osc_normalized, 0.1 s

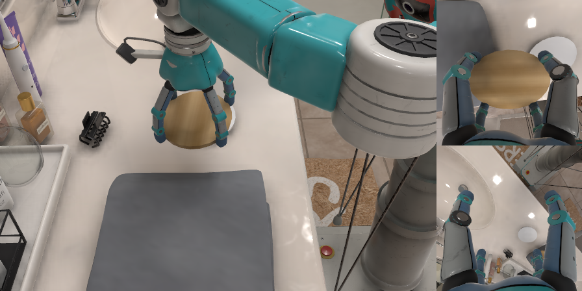R 402 -125 278, 0 0 -100, 0 100 0, 126, tips 0 -73 123, 72 0 123, 0 72 123, -72 0 123. L 496 226 110, 0 -1 -100, 60 -80 1, 109, tips 0 62 124, 61 0 125, 0 -60 125, -61 0 125. Camera 444 783 595, 3 -71 -70, -100 0 -4

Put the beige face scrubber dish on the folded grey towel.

[0.000, 0.000, 0.000, 0.000, 0.000, 0.000, -1.00, 0.000, 0.000, 0.000, 0.000, 0.000, 0.000, 0.000, 0.000, 0.000, 0.000, 0.000, 0.000, 0.013, 0.142, 0.009, 0.000, 0.000, 0.000, -0.50, 0.000, 0.000, 0.000, 0.000, 0.000, 0.000, 0.000, 0.000, 0.000, 0.000, 0.000, 0.000]
